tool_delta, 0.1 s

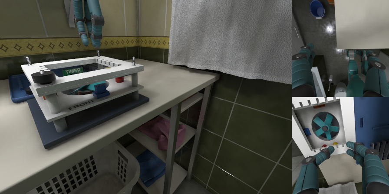R -130 15 353, -4 100 6, -60 -7 80, 30, tips 0 -24 145, 12 23 146, -12 23 147. L -394 -6 -41, 0 100 0, 76 0 64, 126, tips 0 75 145, 12 -74 147, -12 -74 147. Base. Head -40 26. Camera 897, 0 44 90, 100 0 0

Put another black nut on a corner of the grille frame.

R482520505498500487499t500501500i500500500m500500500 L500500500 B500500500
